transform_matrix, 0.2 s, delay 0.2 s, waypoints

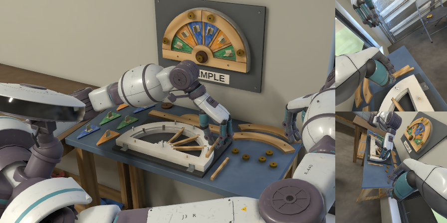R 828 -258 1050, 0 1 -100, 14 99 1, 16, tips 22 39 154, 34 76 155, 9 76 155. L 754 22 937, 2 0 -100, -43 90 -1, 5, tips 22 -45 153, 33 -71 154, 9 -71 154. Camera -110 -924 1755, 51 72 -48, 80 -60 -5
right matrix: -0.990 0.141 0.002 0.828 0.141 0.990 0.006 -0.258 -0.002 0.006 -1.000 1.050; gripper: 0.016; thumb: 0.022 0.039 0.154; index: 0.034 0.076 0.155; middle: 0.009 0.076 0.155
left matrix: -0.905 -0.426 0.017 0.754 -0.426 0.905 0.002 0.022 -0.016 -0.005 -1.000 0.937; gripper: 0.005; thumb: 0.022 -0.045 0.153; index: 0.033 -0.071 0.154; middle: 0.009 -0.071 0.154

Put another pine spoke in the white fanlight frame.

right matrix: -0.991 0.131 -0.001 0.828 0.131 0.991 0.011 -0.258 0.002 0.010 -1.000 1.050; gripper: 0.015; index: 0.033 0.076 0.155
left matrix: -0.751 -0.661 0.011 0.729 -0.661 0.751 0.001 0.174 -0.009 -0.006 -1.000 0.938; gripper: 0.000; thumb: 0.023 -0.056 0.150; index: 0.032 -0.066 0.153; middle: 0.008 -0.066 0.152
